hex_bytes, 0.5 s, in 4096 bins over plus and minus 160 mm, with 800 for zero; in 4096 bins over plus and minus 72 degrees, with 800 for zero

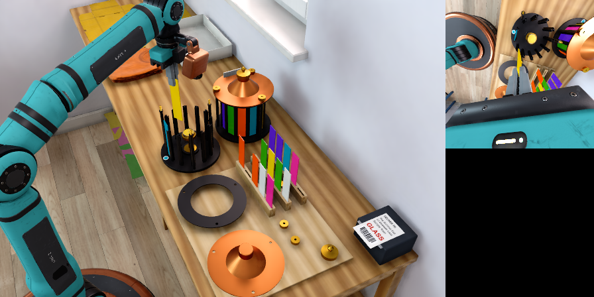R -161 726 1074, 1 100 0, 58 0 81, 2. Camera 1072, -2 68 73, 100 3 0

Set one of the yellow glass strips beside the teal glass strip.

8447DF84F8028007FCFFF
